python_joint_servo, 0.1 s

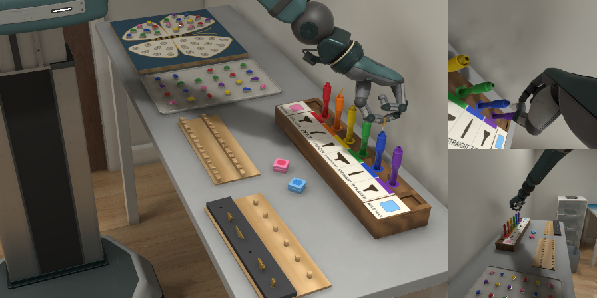R joints -54 71 59 1 -35, 528 625 151, 44 2 -90, 16 98 10, 0, tips 17 37 106, 19 52 108, 7 44 67. Torso joints 776. Base. Camera 1355 5 747, -79 28 -55, 34 94 -1
arm.servo_j([-0.937, 1.243, 1.030, 0.011, -0.603])
arm.gripper.move(0.000)
arm.move_thumb(0.017, 0.037, 0.106)
arm.move_index(0.019, 0.052, 0.108)
arm.move_middle(0.007, 0.044, 0.067)
torso.move(0.776)
base.move(0.000, 0.000, 0.000)

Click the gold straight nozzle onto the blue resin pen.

arm.servo_j([-0.940, 1.244, 1.032, -0.001, -0.601])
arm.move_thumb(0.017, 0.038, 0.105)
arm.move_index(0.019, 0.050, 0.107)
